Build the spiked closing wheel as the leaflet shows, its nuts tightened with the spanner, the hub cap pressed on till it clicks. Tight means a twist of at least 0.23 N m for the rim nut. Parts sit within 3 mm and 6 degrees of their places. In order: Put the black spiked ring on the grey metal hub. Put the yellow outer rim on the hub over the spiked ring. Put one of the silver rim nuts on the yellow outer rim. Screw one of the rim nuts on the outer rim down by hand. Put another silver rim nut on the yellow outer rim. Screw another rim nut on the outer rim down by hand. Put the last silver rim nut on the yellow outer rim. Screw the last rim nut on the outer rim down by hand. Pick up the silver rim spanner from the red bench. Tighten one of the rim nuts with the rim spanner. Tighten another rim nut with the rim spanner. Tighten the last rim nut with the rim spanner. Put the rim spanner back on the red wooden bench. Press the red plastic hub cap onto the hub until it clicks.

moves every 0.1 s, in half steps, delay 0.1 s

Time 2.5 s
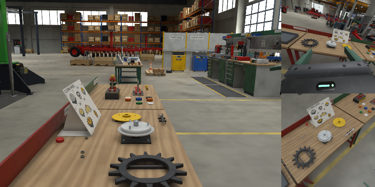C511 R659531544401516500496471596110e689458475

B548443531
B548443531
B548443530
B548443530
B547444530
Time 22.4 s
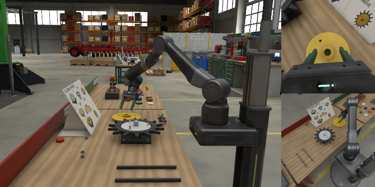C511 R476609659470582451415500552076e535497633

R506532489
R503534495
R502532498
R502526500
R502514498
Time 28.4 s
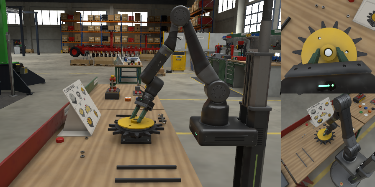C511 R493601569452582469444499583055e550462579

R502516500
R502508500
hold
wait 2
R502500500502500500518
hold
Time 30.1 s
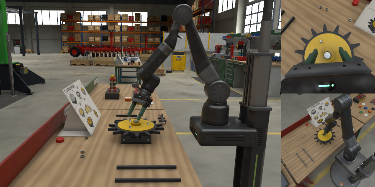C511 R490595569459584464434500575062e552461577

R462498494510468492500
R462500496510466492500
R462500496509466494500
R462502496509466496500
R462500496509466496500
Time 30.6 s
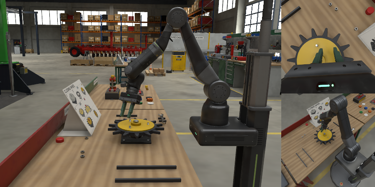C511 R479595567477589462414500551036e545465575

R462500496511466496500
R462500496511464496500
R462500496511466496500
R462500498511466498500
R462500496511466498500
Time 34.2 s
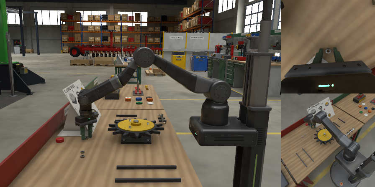C511 R428626567500600500436500423036e504514560

hold
hold
hold
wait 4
R502472500
R504444501
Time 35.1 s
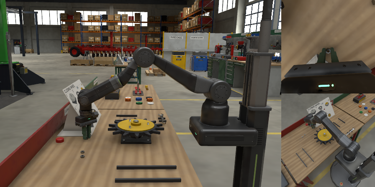C511 R428626567500600500436500423016e504514560

R510418502500498500500
R516404503500492500500
R529400508500482500500
R542410513500472500500
R552436515500468500500
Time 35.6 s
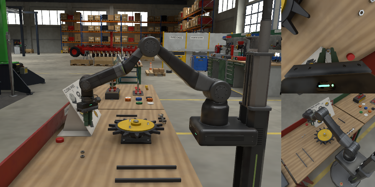C511 R431605568500600500442500419016e512499561

R557462518500464498500
R557484518500462498500
R557494518500462500500
R559498519500462500500
R560498517502464500500
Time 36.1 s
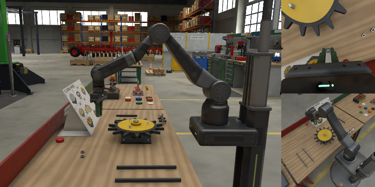C511 R446595572500600500473500404016e523484564

R558498516502464500500
R558498516500462500500
R557500518500462498500
R557500518500462498500
R559498519500462500500
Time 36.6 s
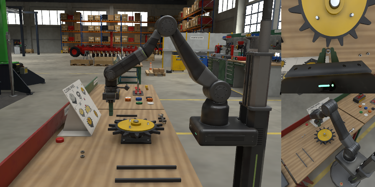C511 R462595577500600500508500400016e531475566

R560498517500464500500
R560498517500464500500
R558498516500462500500
R556498516502464500500
R552500515502468498500
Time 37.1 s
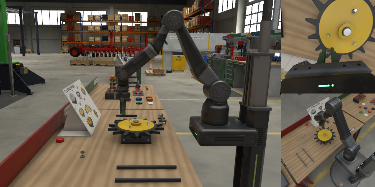C511 R478595582500600499543500410016e540468569

R538506512500476498500
R523510507500486500500
R512506502500494500500
hold
R502500500
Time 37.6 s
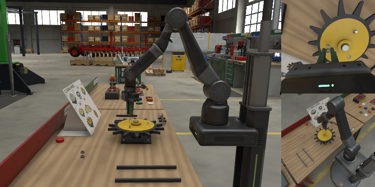C511 R486597584500600500560500420016e543466570

hold
hold
hold
R502514500
R502530500
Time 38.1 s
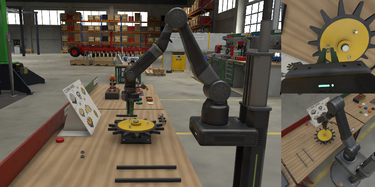C511 R486597584500600500560500420016e543466570

R502532500
R504524501
R502518500
R502516500
hold
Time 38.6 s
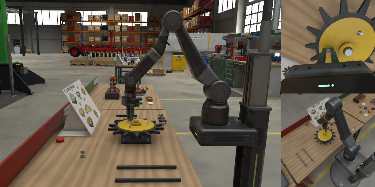C511 R486604585501600500560500420016e538470570

hold
R500504498500542502500
R500504498500584502500
R500504500500598502500
R500504500500600502500
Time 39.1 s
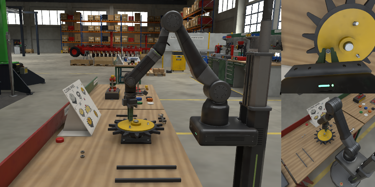C511 R487604585500600500524500403016e538470570

R500504500500602502500
R500504500500602502500
R500504500500600502500
R500504500500600502500
R500504502500602502500
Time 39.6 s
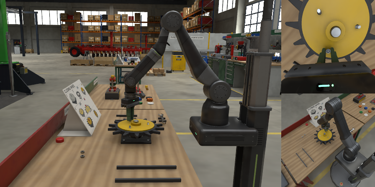C511 R486604584500600500435501424016e538470570

R500504502500602502500
R502504502500602502500
R502504502500600502500
R502504502500600502500
R502504502500602502500
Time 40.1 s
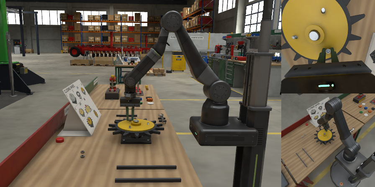C511 R486605584501600500400501509016e538470570

R502504502500602502500
R502504502500598502500
R504504503500580502500
R504504501500558502512
R504504501500532500500
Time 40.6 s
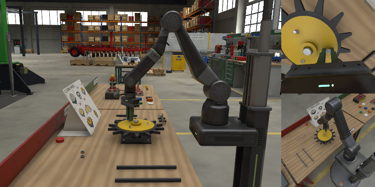C511 R486605584500600500440500580016e538470570

hold
hold
R502498500500494502500
R502496500500454502500
R502498500500412500500
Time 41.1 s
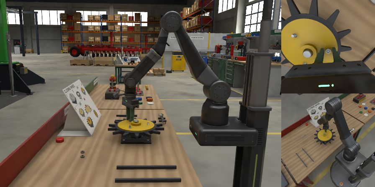C511 R486605585500600500442500582028e537470570

R502498500502394500500
R502498500502390500500
R502498500500390500500
R502500500500390500500
R502500500500392500500
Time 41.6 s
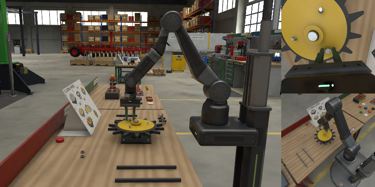C511 R486605585500600500400500495028e538470570

R502500498502392500500
R500498498502390500500
R500498500500390498500
R502498500500390498500
R502500500500390500500
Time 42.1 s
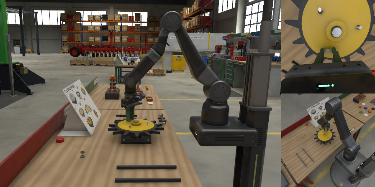C511 R486605585500600500454500411028e537470570

R502498500500390500500
R502498500502390500500
R502500500502390500500
R502500498500392500500
R502498500500392500500
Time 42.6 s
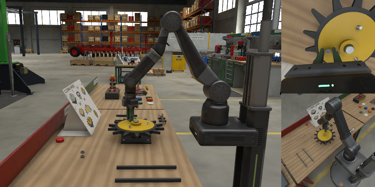C511 R486605585500600500554500416028e537470570

R502498500500390500500
R502498500500390500500
R500500500502390500500
R500500500502390500500
R502498498500390500500
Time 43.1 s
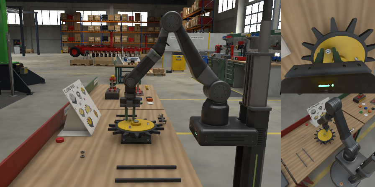C511 R486605585500600500600500504028e537470570

R502498500500392500500
R502498500500394500500
R502500500500410500500
R502500500500434500500
R502498500500464500500
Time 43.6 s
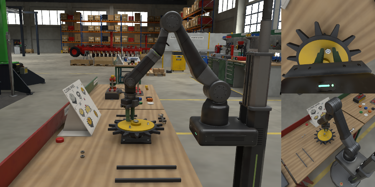C511 R486605585500600500556500583028e537470570

hold
hold
R502500498500500502472
hold
R502498500
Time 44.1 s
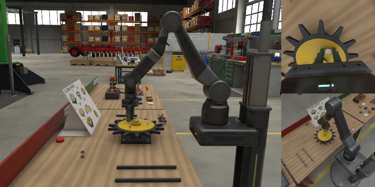C511 R486605585500600500547500588028e537470570

hold
hold
hold
R502498500500508500500
R502498500500548500500
R502498500500588500500
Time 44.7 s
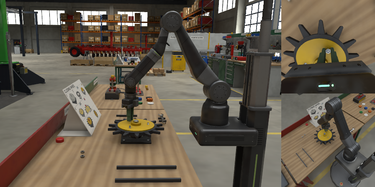C511 R486605585500600500549500587016e538470570

R502498500500606500500
R502498500500608500500
R502498500498608500500
R502498500498610500500
R502498500500610500500
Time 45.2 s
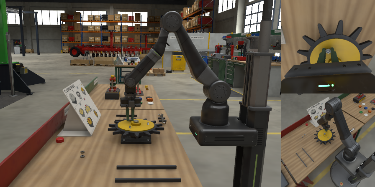C511 R486605585500600500599500511016e537470570

R502498500500610500500
R502498500498610502500
R502498500500610502500
R502498500500610500500
R502498500498610500500
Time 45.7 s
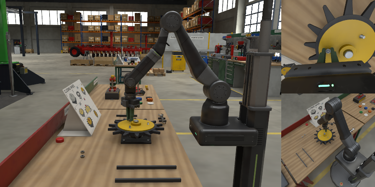C511 R486605585500600500559500419016e537470570

R502498500500610502500
R502498500500608502500
R502498500498608502500
R502498500498610502500
R502498500500610502500
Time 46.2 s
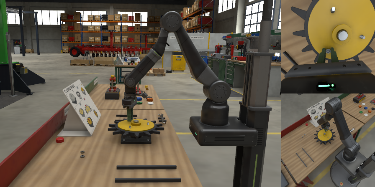C511 R486605585500600500460500408016e537470570

R502498500500610502500
R502498500498610502500
R502498500498610502500
R502498500500610502500
R502496500500610502500
